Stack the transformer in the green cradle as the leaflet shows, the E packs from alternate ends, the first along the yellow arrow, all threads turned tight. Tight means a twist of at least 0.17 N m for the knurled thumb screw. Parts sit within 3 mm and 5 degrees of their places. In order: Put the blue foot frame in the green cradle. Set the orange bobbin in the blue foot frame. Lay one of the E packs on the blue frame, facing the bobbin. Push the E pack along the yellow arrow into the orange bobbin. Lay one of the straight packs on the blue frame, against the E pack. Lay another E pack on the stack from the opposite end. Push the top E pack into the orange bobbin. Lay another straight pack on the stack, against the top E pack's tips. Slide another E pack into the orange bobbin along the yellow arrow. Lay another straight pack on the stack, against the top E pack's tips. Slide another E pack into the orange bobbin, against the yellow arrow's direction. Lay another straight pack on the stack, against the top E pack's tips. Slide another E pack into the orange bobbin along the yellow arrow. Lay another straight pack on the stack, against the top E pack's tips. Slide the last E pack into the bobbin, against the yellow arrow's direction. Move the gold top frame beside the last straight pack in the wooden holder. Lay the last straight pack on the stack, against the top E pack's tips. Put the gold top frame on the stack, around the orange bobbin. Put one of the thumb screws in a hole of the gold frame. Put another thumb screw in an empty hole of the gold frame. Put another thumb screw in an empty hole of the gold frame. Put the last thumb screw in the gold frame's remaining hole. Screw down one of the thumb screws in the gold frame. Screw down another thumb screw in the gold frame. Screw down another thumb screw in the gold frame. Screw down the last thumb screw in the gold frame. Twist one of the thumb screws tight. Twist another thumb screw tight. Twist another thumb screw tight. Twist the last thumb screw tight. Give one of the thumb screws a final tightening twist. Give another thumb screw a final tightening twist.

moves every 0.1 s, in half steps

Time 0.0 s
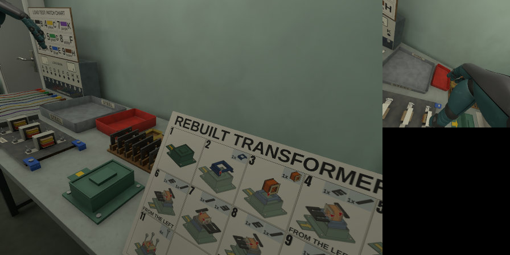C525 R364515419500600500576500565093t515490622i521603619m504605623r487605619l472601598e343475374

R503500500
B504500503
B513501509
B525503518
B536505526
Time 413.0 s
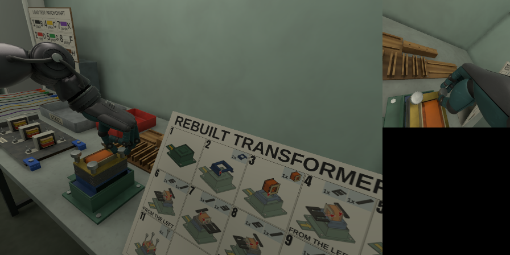C525 R461567357500600500596500528012t515533621i524561623m506560622r491530575l483531566e419517326

R501502502500516500500r500499496l502500496
R501502502500542500500r500499496l501500496
R501502502498558501500t503525489r500499496l501499496
R501504502498562501500t505525489m501488495r500499496l500499496
R501504502498564501500r500499496
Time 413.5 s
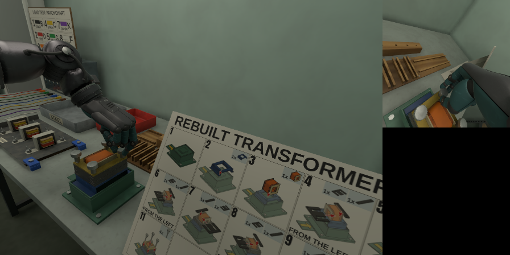C525 R461568357499600500599501484011t511533621i525559622m506560623r492529570l484530560e418516335

R501504502498564501500t508525489r500499496l500500498
R502504503500564500500m499487494r500499496l500501498
R502504503500564500500
R502504503498564501500t511525488m499486493r500500496
R504504502498564501500t513525488
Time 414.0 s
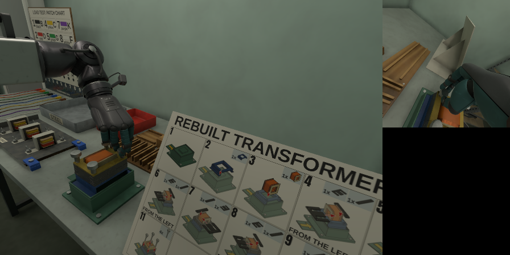C525 R461568357500600500572500430011t508534621i525558622m506561623r492528566l483531557e424517351

R503504501498550501500
R501504502499524503500t515526488r500501497
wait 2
Rt509514496i498495499m500492497r500500499
Rt499500500i500501500m499500500r500500501
Rt500499500m500501500
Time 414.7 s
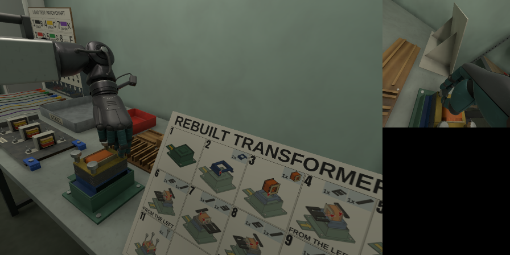C525 R461568357499600500559500419013t507532621i525558622m506562623r492529565l483531557e428517356

R501504502
Rt502499500i500501500m500501500
R501502502500500500500
Rt502495500i500505501m500504500
Rt504492500i500510500m500509499r500500503l499501504
Rt505493501i498513500m500510499l500500508
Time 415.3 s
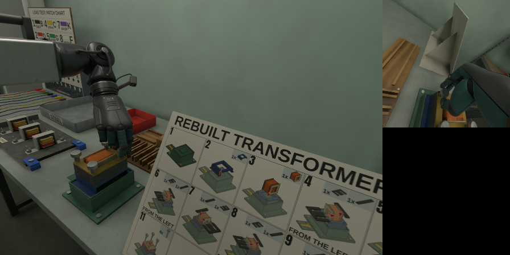C525 R461568358499600500559500419023t509528621i525564623m506567623r492529566l483531558e428517357

Rt505497501i499508500m500505500r499502509l500501510
R502500499i499503499m500499500l500500505
Ri500499499r499502506
R502496499t501501500r500501503l500501502
R502488499i500499500r500501503l500501505
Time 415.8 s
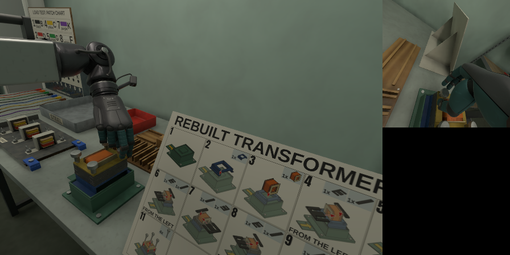C525 R461568357499600500559500419031t514525622i524571623m506571623r491531576l482531566e428517356

R502482499
R502482499
R502486499
hold
R501498502
